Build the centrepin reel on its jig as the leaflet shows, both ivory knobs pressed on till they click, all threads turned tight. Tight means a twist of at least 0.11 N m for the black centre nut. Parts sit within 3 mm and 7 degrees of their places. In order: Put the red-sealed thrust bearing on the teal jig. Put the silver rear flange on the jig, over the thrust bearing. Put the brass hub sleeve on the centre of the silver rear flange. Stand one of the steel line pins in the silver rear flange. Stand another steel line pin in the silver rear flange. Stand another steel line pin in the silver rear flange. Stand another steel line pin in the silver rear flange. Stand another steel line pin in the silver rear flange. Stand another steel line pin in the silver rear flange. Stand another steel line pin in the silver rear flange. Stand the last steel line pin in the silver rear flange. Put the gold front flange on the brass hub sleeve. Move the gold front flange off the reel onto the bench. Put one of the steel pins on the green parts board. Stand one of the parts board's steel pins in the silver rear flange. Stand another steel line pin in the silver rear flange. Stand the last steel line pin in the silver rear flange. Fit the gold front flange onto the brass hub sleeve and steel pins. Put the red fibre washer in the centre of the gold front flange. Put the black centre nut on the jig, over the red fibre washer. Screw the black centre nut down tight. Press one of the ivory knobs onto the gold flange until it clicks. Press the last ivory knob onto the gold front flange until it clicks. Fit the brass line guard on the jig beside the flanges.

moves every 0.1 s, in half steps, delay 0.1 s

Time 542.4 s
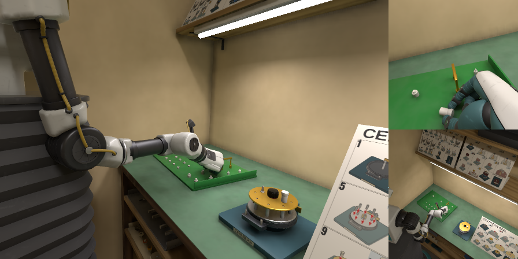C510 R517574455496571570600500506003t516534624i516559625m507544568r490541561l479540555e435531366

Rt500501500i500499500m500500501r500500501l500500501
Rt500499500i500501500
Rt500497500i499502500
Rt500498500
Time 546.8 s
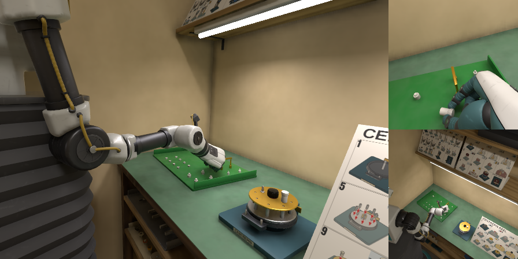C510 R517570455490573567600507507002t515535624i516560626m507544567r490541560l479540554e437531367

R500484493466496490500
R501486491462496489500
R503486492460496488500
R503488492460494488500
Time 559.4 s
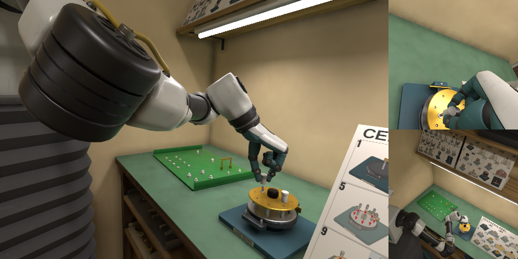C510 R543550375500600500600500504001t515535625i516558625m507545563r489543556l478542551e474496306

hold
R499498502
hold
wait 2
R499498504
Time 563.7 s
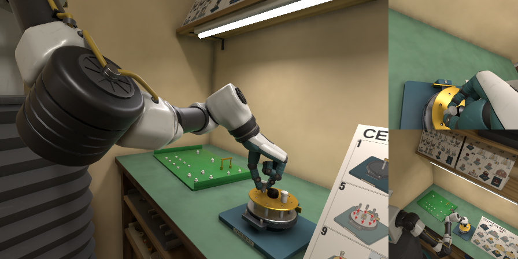C510 R543555376501600500600499504000t515536624i516557625m507545563r490543556l478542551e469504310

R500520500
hold
hold
hold
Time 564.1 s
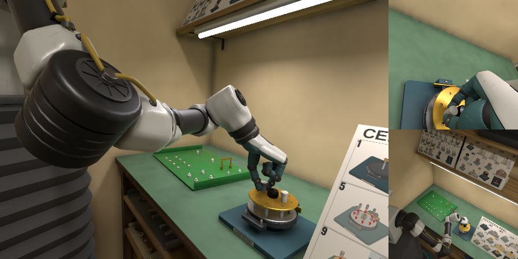C510 R543556376501600500600499504000t515536624i516557625m507545563r490543556l478542551e469505311

R500508500
R500500500
R500496500
R500494500
R497492501
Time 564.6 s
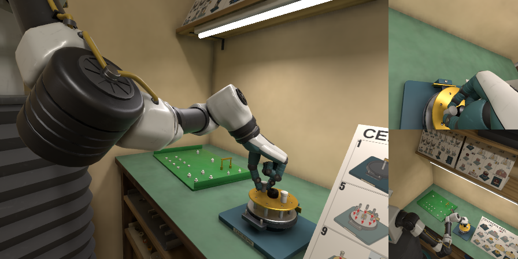C510 R544555376500600500600500504000t516536624i516557625m507545563r490543556l478542551e469504310

R497490501
hold
hold
hold
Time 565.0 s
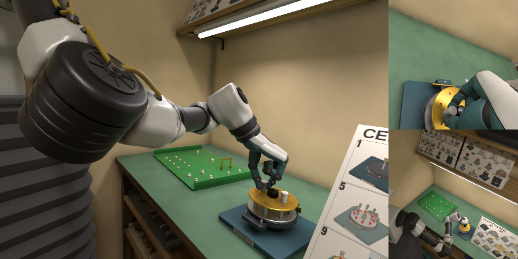C510 R544555376500600500600500504001t516536624i516558625m507545563r490543556l478542551e470503309

Rt501517494i503484494
Rt501500500i500499500
Rt500498500i500502500
Rt500496500i499504500
Rt499493500i499507500m500500502r500499502l500499501
Rt499493500i499507500m500497504r500500504l501498505
Rt499496500m500499507r500499504l500499504
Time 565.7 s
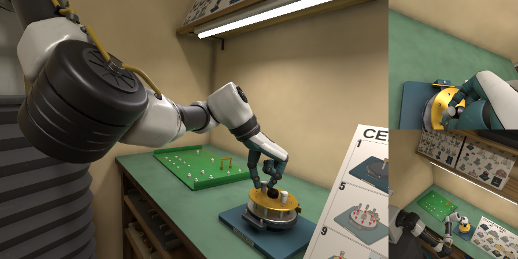C510 R544554376500600500600500504010t516529624i515564625m507544564r490543557l478541551e470503309

Rm500500504r500497504l501498503
Rm500500503r500498504l501499504
Rm500500502r500499505l501499504
Rl500501503
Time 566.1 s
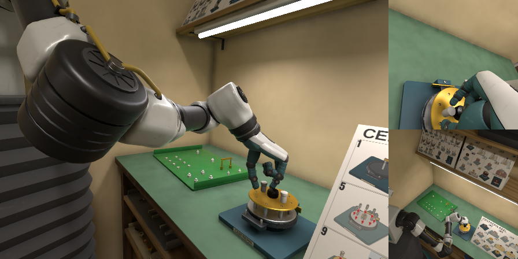C510 R544554375500600500600500504013t515527624i515567625m507543570r490540563l479539557e470503309

Rm500500502l500500501
Rm500500502r500500501l500500501
Rm499500502
R498498503m499500502
Rt500504500i500495500m500501502
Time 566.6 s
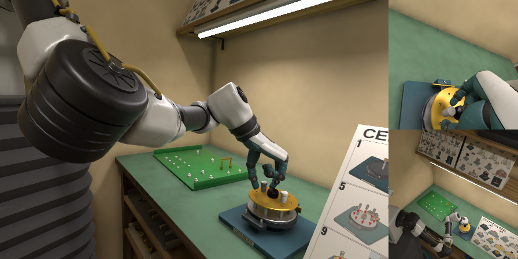C510 R543555376500600500600500504013t515527624i515567625m506543573r490540566l478539560e470503309

hold
Rt500504500i500495500m500501501
Rt500504500i501495500
Ri501495500
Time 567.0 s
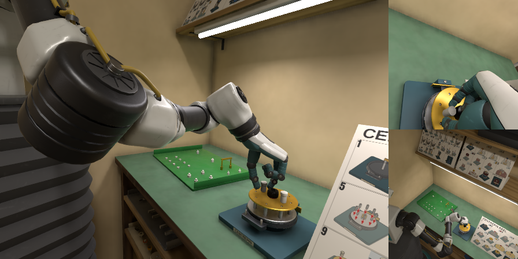C510 R543555376500600500600500504006t515532624i515561626m506544574r490540566l478539560e470503309

Rt500504500i501495500
Rt499504500i500495500
Rt500501500i500498500
Rt501504498i501494497m500500499r500500499l501500499
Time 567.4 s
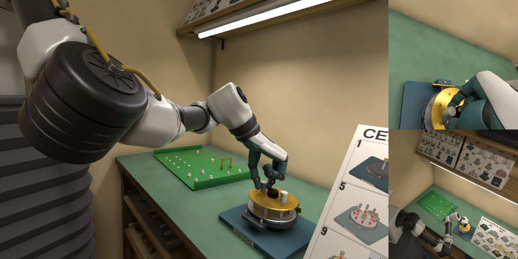C510 R543554376500600500600500504003t515534625i516559626m506544574r490540566l478539560e470503309

Rt501507498i501492497m500500497r500500497l501500497
Rt501508498i501492498
Rm500500497r500500497l501500497
Rm500500497r500500497
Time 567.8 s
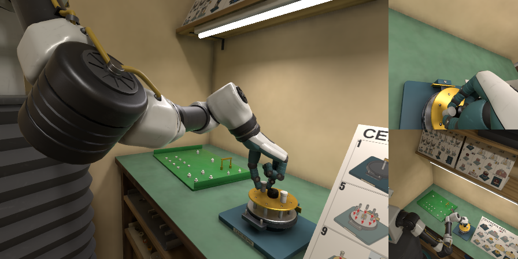C510 R543555376500600500600500504002t515534624i516558626m506544571r490540563l479539557e470503309

Ri501492497m500500497l500500498
Rm500500497r500500497l500500498
hold
R497496501m500500497r500501498l500501498
R496496499
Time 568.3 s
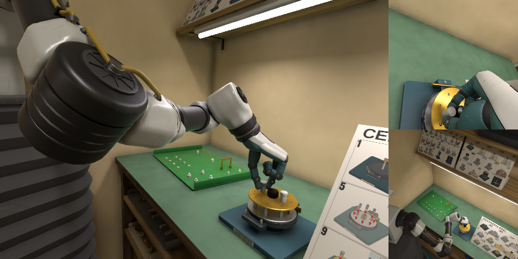C510 R543555376500600500600500504002t515534624i516557626m506544567r490540559l479539553e470503309

hold
Rm500500499r500501499l500501499
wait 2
Rt500504499i500496499
Rt501500500i500499500
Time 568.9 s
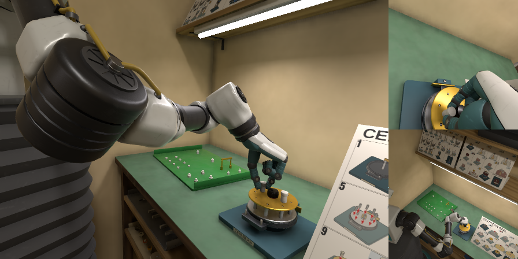C510 R543554375500600500600500504002t515534624i516557626m506544565r490542558l478541552e470502309

Rt500498500i500502500
Rt500496500i499504500
Rt500492500i499509499m500500502r500500502l500500502
Rt500495500m500501504r500498503l500500503
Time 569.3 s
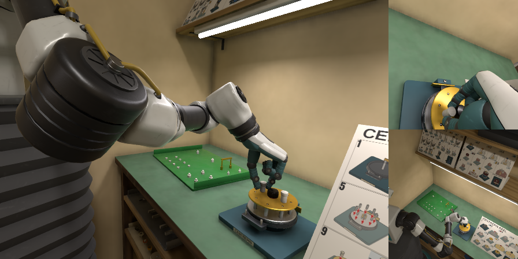C510 R543554375500600500600500504007t515531624i515561626m506544565r490542558l478541552e470502309

Ri500505500m500500504r500497504l500499503
Ri500501500m500500504r500498503
Rl501498503
Rm500500502r500500502
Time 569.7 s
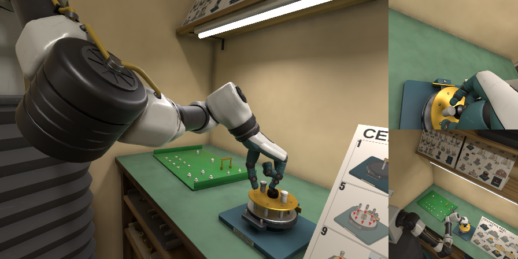C510 R543554375500600500600500504014t515527624i515567625m507544570r490539562l478540555e470502309

Rm500500502l501499503
Rm500500502r500500502
Rm500500502r500501501
R498496503r500501501l500501501
R497488505m500500502r500501501
R497478512500498500500t500494500i500506500
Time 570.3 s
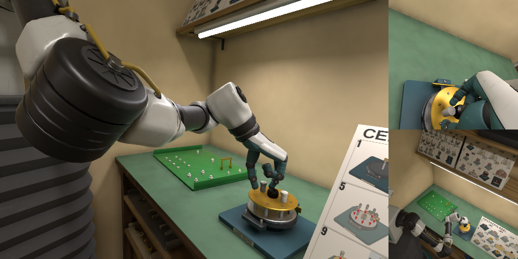C510 R543554375500600500600500504014t515527624i515567625m507544573r490540565l479539559e470502309

R496472538500492500500t500482500i500518500
R492476571500488500500t500480500i500520500
R487486599500486500500
R486496613498484499500
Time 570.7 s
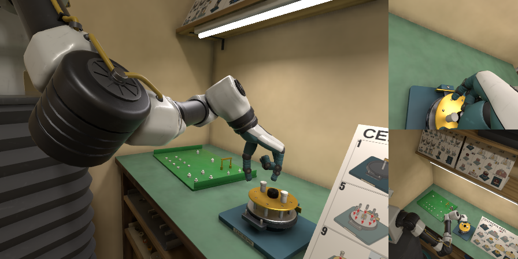C510 R542550384500600500600500509041t515509625i515586625m507544575r490540566l479539560e467512321

R486502620498480499500
R486504620500480500500
R485504617500480500500
R486504615501482498500
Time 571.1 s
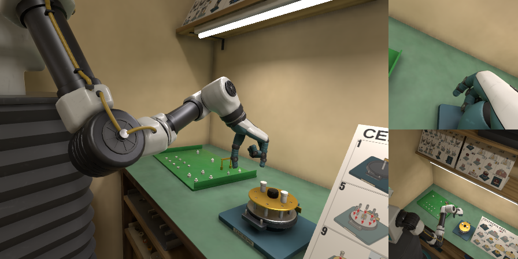C510 R540551407500600500598501521046t515505624i515588625m507544575r490540566l479539560e460524349

R485506614501482498500
R485504614501482498500
R485504614500482500500
R485504617500482500500
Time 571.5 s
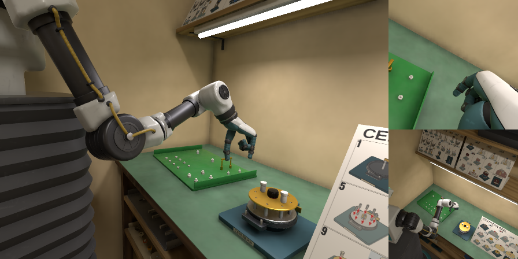C510 R537552429500600500594500534046t515505624i515588625m507544575r490540566l479539560e456525372

R485506614500482500500
R485506610501482498500
R486510594501484498500
R489514574501488498500
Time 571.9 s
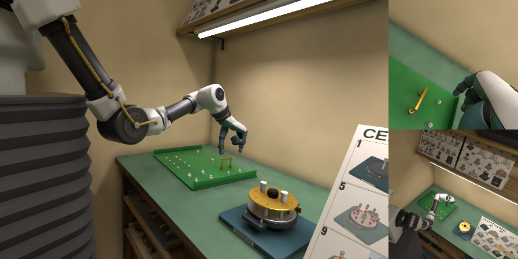C510 R535554452500600499589501545046t515505625i515588625m507544575r490540566l479539560e455519389

R491518542
R496518517
R497514501
R497508501
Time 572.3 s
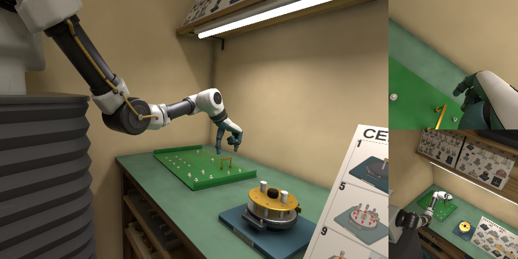C510 R534558459500600499588500548046t515505625i515588625m507544575r490540566l479539560e454517393

hold
R497498501500498500500
hold
hold
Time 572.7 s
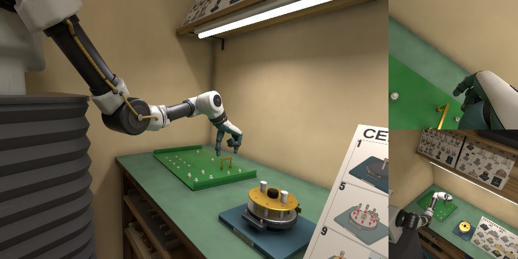C510 R534559460500600500587500549046t515505625i515588625m507544575r490540566l479539560e454517393

hold
R497498498
hold
R497502498
R497508498
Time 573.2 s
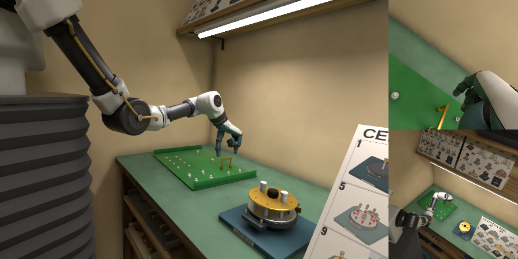C510 R534559459500600500587500549046t515505625i515588625m507544575r490540566l479539560e454517393

R497520498
R497524498
R497522498
R497516498
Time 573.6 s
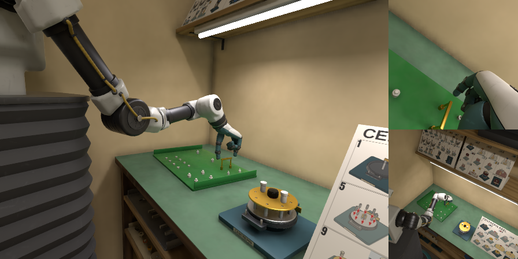C510 R534564459500600499587500549046t515505625i515588625m507544575r490540566l479539560e454518392

R497506501
hold
hold
Rt500504500i500494500
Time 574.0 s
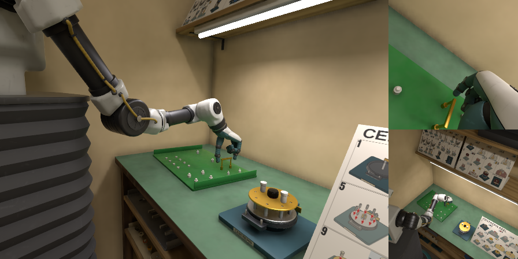C510 R534566459500600499587500549046t515505625i515588625m507544575r490540566l479539560e454518392

hold
Rt500504500i500494500
Rt500504500i500495500
Ri500495500
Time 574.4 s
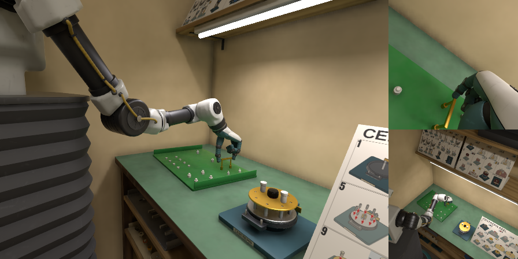C510 R534565459500600500587500549037t515510625i515581625m507544575r490540566l479539560e454518392

Rt500503500i500495500
Rt500503500i500495500
Rt500504500i500500501
Rt500501500i500498500
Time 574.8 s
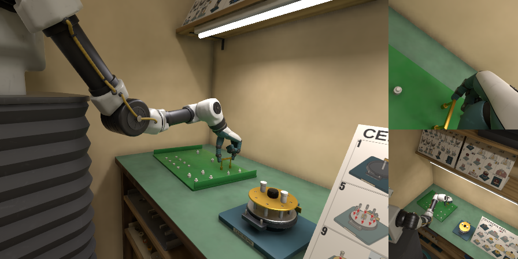C510 R534565459500600500587500549033t515513625i515578626m507544575r490540566l479539560e454518392

Rt501506500i501492499m500500498r500500499l500500499
Rt501511499i501486498m500500497r500500497l500500497
Rt501514498i501486497m500500497
Rt501516498i502484497m500500497r500500497l501500497
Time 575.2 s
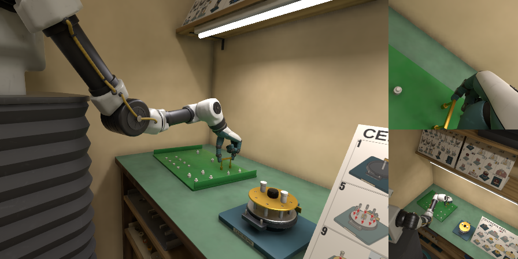C510 R534565459500600500587500549031t515514624i515576625m507544572r490540563l479539557e454518392

Rm500500497r500500497
Rm500500497l501501498
Rm500500497r500500497l500500498
hold
Rm500500497r500501497l500500498
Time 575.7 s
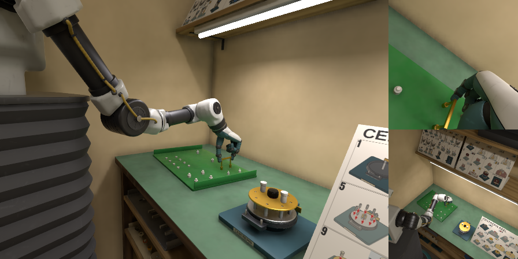C510 R533566459500600499587500549031t515514625i516574625m507544568r491540559l479540554e454518392

hold
Rm500500497l500501498
R498494499r499501499
hold
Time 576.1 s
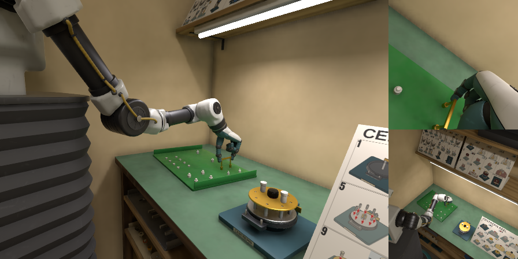C510 R533566459500600499587500549031t515514625i516574625m507544564r491541557l479540552e454518392

Rm500501499r499501499l500501499
R497496498
hold
Rr500502499
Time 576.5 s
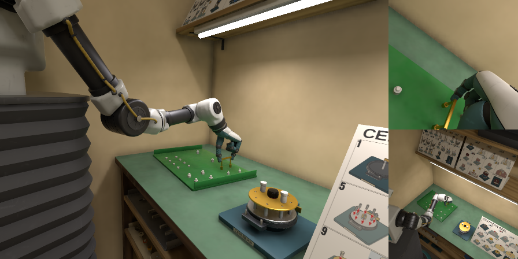C510 R533565459500600500587500549031t515514625i516574625m507545563r490542556l478541551e454518392

R497490501
R497480501
R496462492500504500500
R494446477500510500500
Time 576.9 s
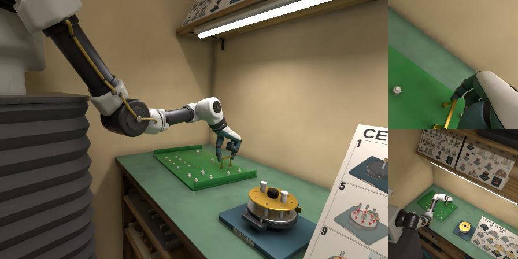C510 R533563459500600500587500549031t515514625i516574625m507545563r490543555l478541551e454518392

R492446450500518500500
R488458420500528500500
R485474399500536500500
R484484389500540500500
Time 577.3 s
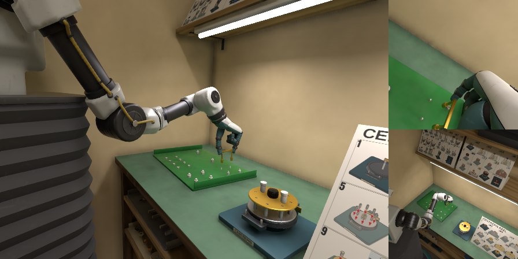C510 R532555448500600500593500536031t515514625i516574625m507545563r490543555l478541551e451523384

R484490389500542500500
R484490389500542500500
R485492392499540502500
R486492390497540501500
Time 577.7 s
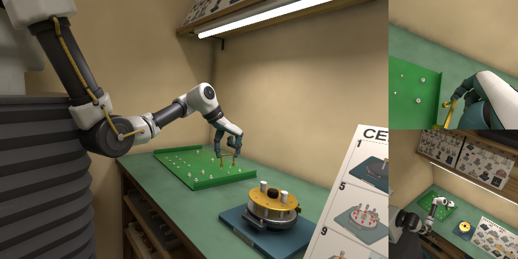C510 R529553426500600501600500509031t515514625i516574625m507545563r490543555l478541551e448528369

R486492390497540501500
R484492389498540499500
R485492392500540500500
R485492392499540502500
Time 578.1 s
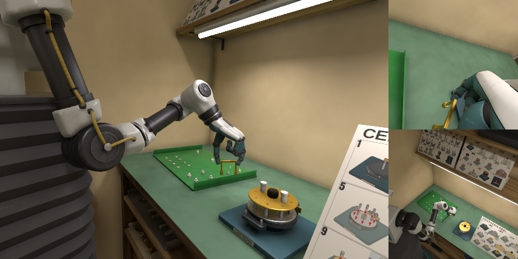C510 R527552405501600501599500483031t515514625i516574625m507545563r490543555l478541551e448529353

R485490392499542502500
R485492392497542501500
R489494397498540499500
R495494406499540502500
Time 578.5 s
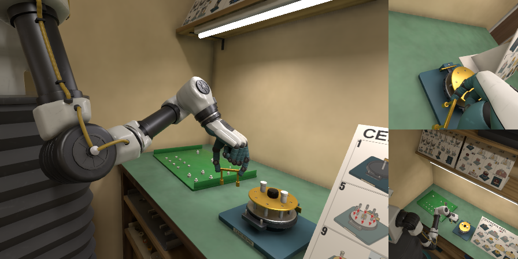C510 R524551384500600500590500457031t515514625i516574625m507545563r490543555l478541551e451526334

R500494416499540502500
R508494429499540502500
R516498443498540499500
R526500457498540499500
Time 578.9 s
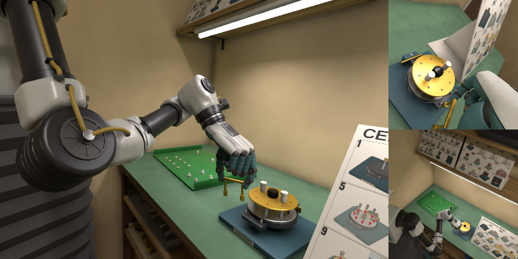C510 R525551368500600501575500434031t515514625i516574625m507545563r490543555l478541551e459517320

R528502468499538502500
R530502476499532502500t502516498
R529502485500524500500
R524504496
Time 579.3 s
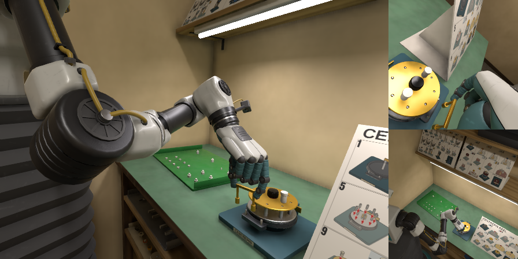C510 R530552361500600500558500418031t515514625i516574625m507545563r490543555l478541551e465514321

R517504504500506500500
hold
hold
R499498502
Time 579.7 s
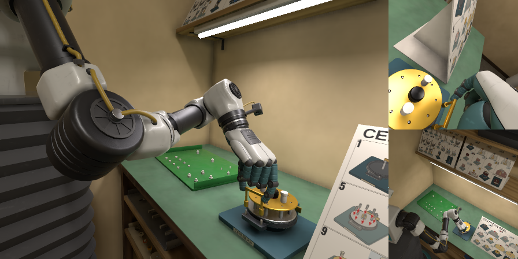C510 R533553361500600500554500416031t516514625i516574625m507545563r490543555l478541551e466515323

hold
hold
R500496500503498502500
R501496498507498504500
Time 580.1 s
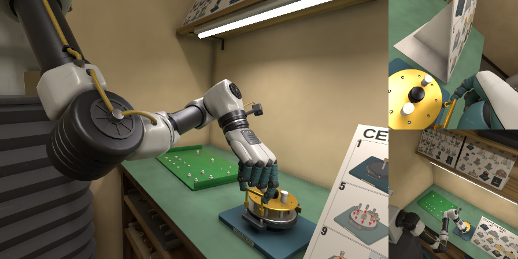C510 R533553361499600501554501416031t516514625i516574625m507545563r490543555l478541551e466514322

R502496497508498505500
R502498497508500505500
hold
hold
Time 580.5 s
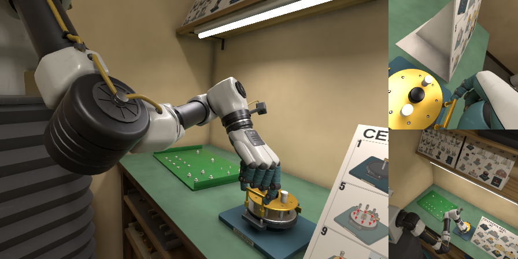C510 R534553361496600506555507417031t516514625i516574625m507545563r490543555l478541551e469509317

hold
hold
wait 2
R501498503
hold
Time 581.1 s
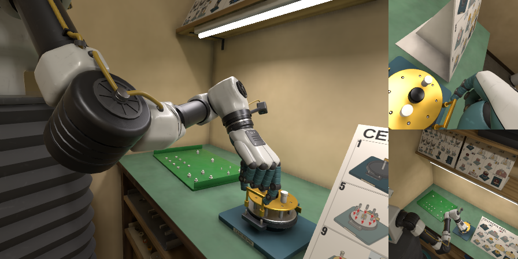C510 R534553361496600506555507417031t516514625i516574625m507545563r490543555l478541551e469509317

hold
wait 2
R499500502
hold
R499502502
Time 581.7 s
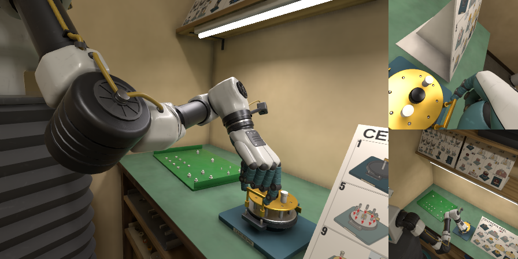C510 R534553361496600506555507417031t516514625i516574625m507545563r490543555l478541551e469510318

R498502503
R498506503
R499508502
R497508501
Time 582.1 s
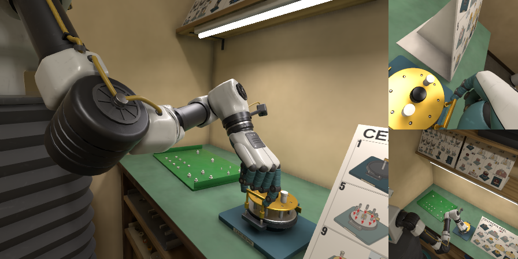C510 R534555361496600506555507417031t516514625i516574625m507545563r490543555l478541551e468511319

R497506501
R499506502
R499508502
R499508502
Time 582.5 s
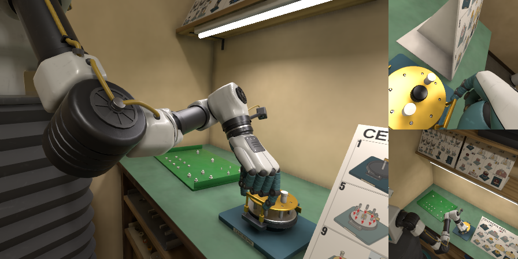C510 R534557361496600506555507417031t516514625i516575625m507545563r490543555l478541551e467512320

R499508502
hold
hold
hold
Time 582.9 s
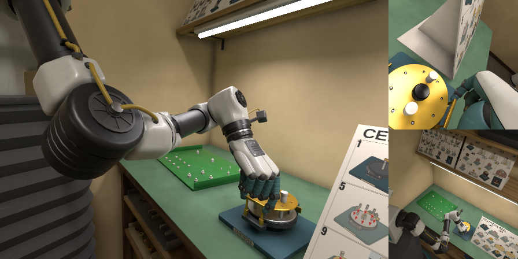C510 R534558361496600506555507417031t516514625i516575625m507545563r490543555l478541551e466513320

hold
R499498502
R499500502
hold
R498502503
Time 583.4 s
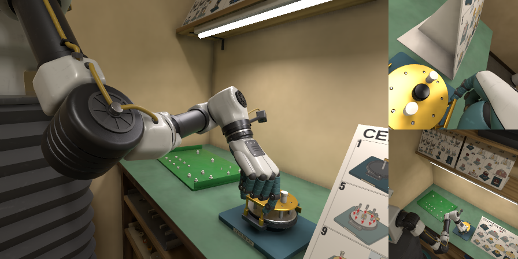C510 R534558361496600506555507417031t516514625i516574625m507545563r490543555l478541551e466513320

R499496502
R499496502
hold
hold
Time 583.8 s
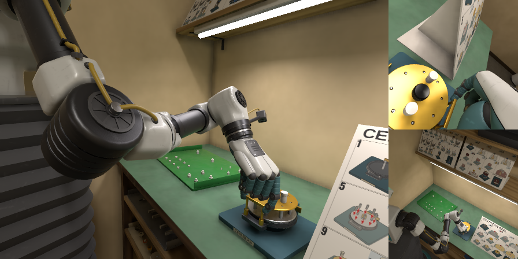C510 R534558361496600506555507417031t516514625i516575625m507545563r490543555l478541551e466513320

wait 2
Rt500510499i500491499
Rt500502500i500499500
Rt500498500i500502500
Rt500496500i500503500
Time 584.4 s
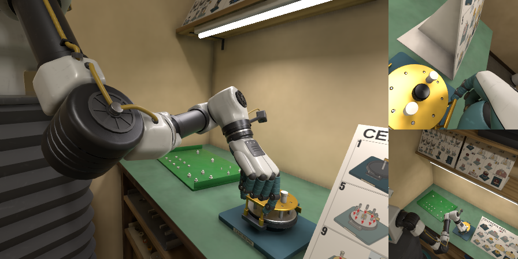C510 R534558361496600506555507417032t515513625i515576625m507545563r490543555l478541551e466513320

Rt500493500i500508500m500499502r500499501l500499501
Ri500509500m500499505r500499502l501497503
Rt500498500i500506500m500498507r500498506l501498505
Rt500501500m500499507r500499504
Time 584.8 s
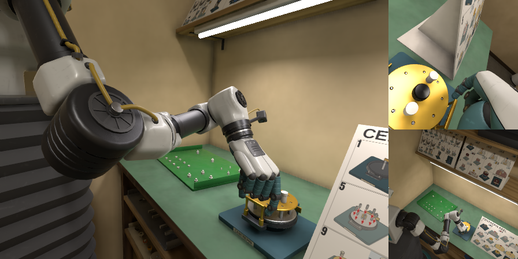C510 R534558361496600506555507417043t515507625i515585625m507544567r490542557l479539553e466513320

Rm500500505r500499507
Rm499501503r500499505l500501503
Rm499500502r500499503
Rr500500502l500500502
